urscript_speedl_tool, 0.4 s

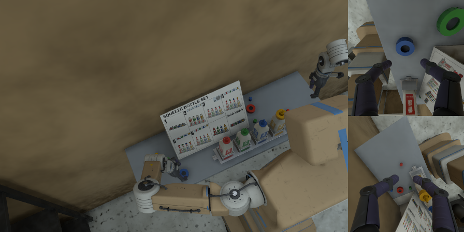R 475 1226 693, 0 100 0, -11 0 -99, 28, tips 0 -22 146, 0 22 147. L -143 1433 402, 31 94 14, -40 0 92, 58, tips 0 37 146, 0 -37 146. Base. Camera 2286, -11 89 44, 99 13 0

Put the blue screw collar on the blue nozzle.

speedl(in_tool([0.000, 0.000, 0.000, 0.00, 0.00, 0.00]), a=5) # right
rq_move(199) # right
set_thumb([0.000, 0.000, 0.000]) # right
set_index([0.000, 0.000, 0.000]) # right
speedl(in_tool([0.028, -0.002, 0.081, 0.00, 0.00, 0.00]), a=5) # left
rq_move(138) # left
set_thumb([0.000, 0.000, 0.000]) # left
set_index([0.000, 0.000, 0.000]) # left
set_base([0.000, 0.000, 0.000])
